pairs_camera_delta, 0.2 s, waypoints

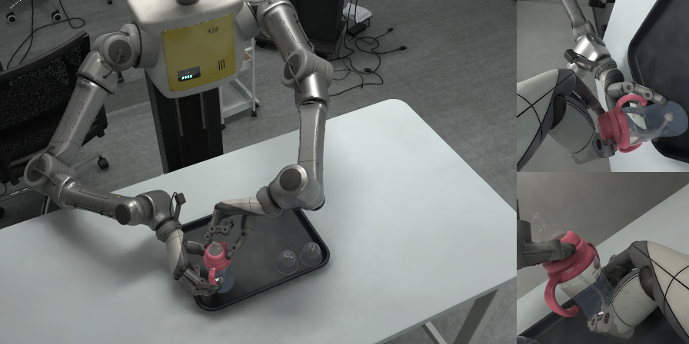R -96 245 1369, 88 45 18, -23 72 -66, 49, tips 13 16 134, 25 81 136, 7 82 135, -11 47 60. L -88 171 1305, -43 90 4, 83 41 -37, 24, tips 14 -22 133, 15 -78 135, 7 -48 70, -11 -45 62. Camera 1207, -1 -68 -73

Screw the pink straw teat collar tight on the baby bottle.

R: position x=+1 y=+0 z=+1 rotation rx=-0.4 ry=-0.3 rz=-0.6 grip=-15 thumb thumb_x=+4 thumb_y=+44 thumb_z=-14 index index_x=-1 index_y=-20 index_z=-5 middle middle_x=+0 middle_y=-22 middle_z=-7 ring ring_x=+0 ring_y=-1 ring_z=+0 | L: position x=+1 y=+1 z=+0 rotation rx=+0.0 ry=+0.3 rz=+0.3 grip=-14 thumb thumb_x=+1 thumb_y=-36 thumb_z=-11 index index_x=+7 index_y=+40 index_z=-15 middle middle_x=+0 middle_y=+0 middle_z=-1 ring ring_x=+0 ring_y=-1 ring_z=-1
